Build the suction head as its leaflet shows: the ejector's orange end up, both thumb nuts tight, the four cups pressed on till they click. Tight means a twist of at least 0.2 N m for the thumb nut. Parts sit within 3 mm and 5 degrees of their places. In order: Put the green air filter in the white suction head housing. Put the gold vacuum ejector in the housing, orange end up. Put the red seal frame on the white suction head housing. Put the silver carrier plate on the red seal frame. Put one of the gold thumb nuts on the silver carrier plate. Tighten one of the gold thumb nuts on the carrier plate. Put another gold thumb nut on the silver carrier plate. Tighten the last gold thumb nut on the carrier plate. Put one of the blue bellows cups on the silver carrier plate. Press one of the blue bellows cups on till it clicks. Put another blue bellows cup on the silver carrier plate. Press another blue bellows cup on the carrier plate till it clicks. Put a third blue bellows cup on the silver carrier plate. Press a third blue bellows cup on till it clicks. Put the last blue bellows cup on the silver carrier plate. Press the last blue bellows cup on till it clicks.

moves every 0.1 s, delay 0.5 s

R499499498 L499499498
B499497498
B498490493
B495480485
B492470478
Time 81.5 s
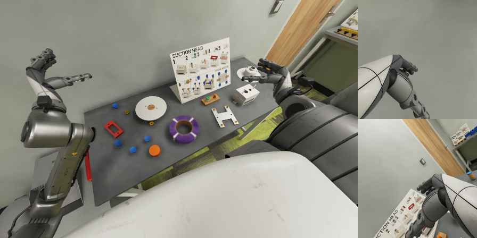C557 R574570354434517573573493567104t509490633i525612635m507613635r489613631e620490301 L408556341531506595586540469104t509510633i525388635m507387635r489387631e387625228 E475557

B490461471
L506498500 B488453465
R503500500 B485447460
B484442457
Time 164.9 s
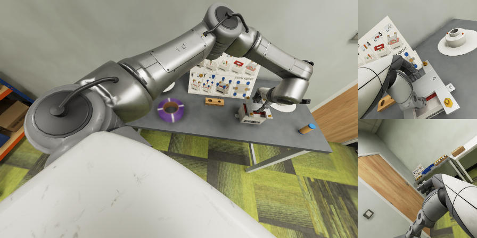C557 R642571220535517592594493466104t509490633i525612635m507613635r489613631e616490155 L606624352503600501484501401047t513483634i526420635m507420635r489453560e523535344 E538557

Lt499478496
Lt499478496
Lt499478496m500510497
Lt499478496
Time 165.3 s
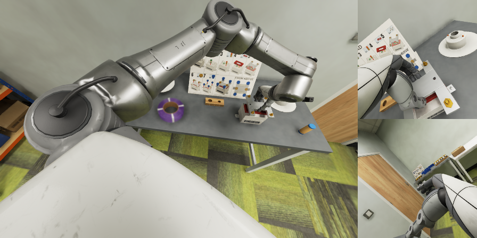C557 R642571220535517592594493466104t509490633i525612635m507613635r489613631e616491155 L606621352503600501484501401047t513483634i526420635m507420635r489453560e523534345 E538557

L498498499500499500500t499478496
L498498499500499501500t499478496
L498500499501499501500t499478496
L498502499t499478496
L498504499t499478496
L499504499t499478496
L499504500t499478496
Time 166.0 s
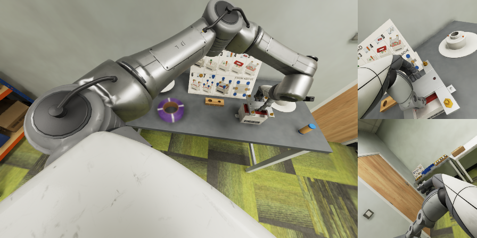C557 R642571220535517592594493466104t509490633i525612635m507613635r489613631e616491155 L606621352503600501485501401047t513483634i526420635m507420635r489453560e523534344 E538557

L498504500t499478496
L498504500t499478496
L498504499t499478496
L498504499t499478496
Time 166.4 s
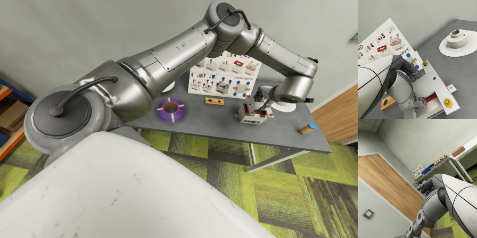C557 R641571220535517592594493466104t509490633i525612635m507613635r489613631e616491155 L606623352502600502486502401047t513483634i526420635m507420635r489453560e524535344 E538557

L498503500t499478496
Lt499478496
Lt500478496
Lt500478496
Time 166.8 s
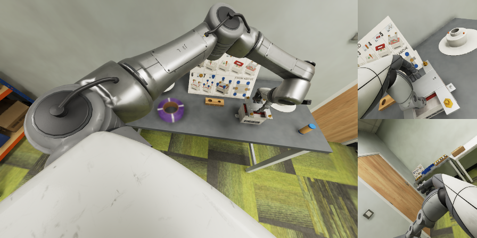C557 R641571220535517592594493466104t509490633i525612635m507613635r489613631e616491155 L606625352502600502485502401047t513483634i526420635m507420635r489453560e525536343 E538557

Lt500478496
Lt500489499i499505500m500505499
L498497500t500499500i500501500m500501500
Lt500501500i500499500m500499500
hold
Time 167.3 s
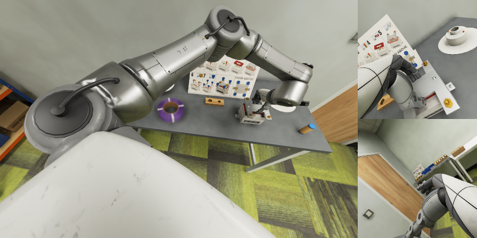C557 R642571220535517592594493466104t509490633i525612635m507613635r489613631e616491155 L606626352502600502485502401047t513483634i526420635m507420635r489453560e525537343 E538557

L499498499t500500499i500499500m500499500
Lt500501500i500499500m500499500
Lt499504500i500495500m500494500
Lt499505500i500492500m500492500r500502505
Lt500503500
Lt500499500m499497500r500501506
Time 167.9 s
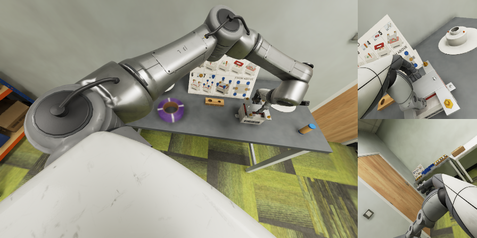C557 R642571220535517592594493466104t509490633i525612635m507613635r489613631e616491155 L606626352502600502485502401051t513485634i526418635m507418636r489453560e525537343 E538557

L497493500r500501506
L495481501499498499500r500501505
L485475504499496497500r500501504
L467476509499494495500r500501502
L453481514499492494500
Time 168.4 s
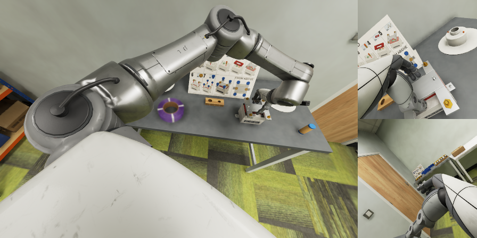C557 R642571220535517592594493466104t509490633i525612635m507613635r489613631e616491155 L606626352502600502485502401062t512490634i526412635m507411636r489455564e525537343 E538557

L447486517499490494500
L445490517499490494500
L445493516500490494500
L445494515500490494500
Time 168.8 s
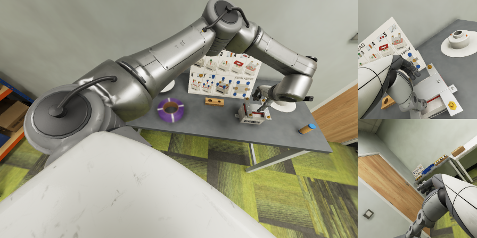C557 R641571220535517592594494466104t509490633i525612635m507613635r489613631e615491155 L602619353505600501489502401061t512488634i526410635m507410636r489456571e517529349 E538557

L445495515500489494500
L445496516500489495500
L445497516500490495500
L445498516500490495500
